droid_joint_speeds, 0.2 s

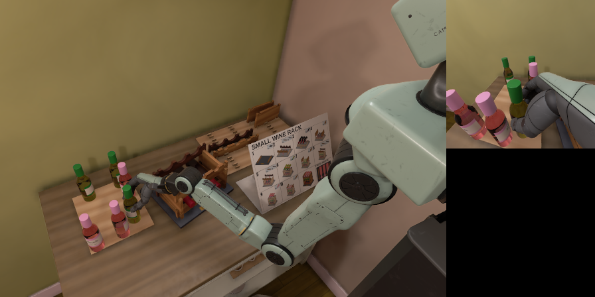R joints -34 7 102 13 -57 41, 535 420 125, -7 67 -74, 99 10 0, 38, tips 19 28 148, 30 85 150, 7 86 150, -13 49 73. Torso joints 753. Base. Camera -141 429 1012, 63 -34 -70, -42 -91 6

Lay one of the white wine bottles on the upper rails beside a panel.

[0.01, 0.04, 0.13, -0.02, -0.18, 0.04, 0.80, 0.000, 0.000, 0.000, 0.000, 0.000, 0.000, 0.000, 0.000, 0.000, 0.000, 0.005, -0.014, 0.000, 0.000, 0.000, 0.00]
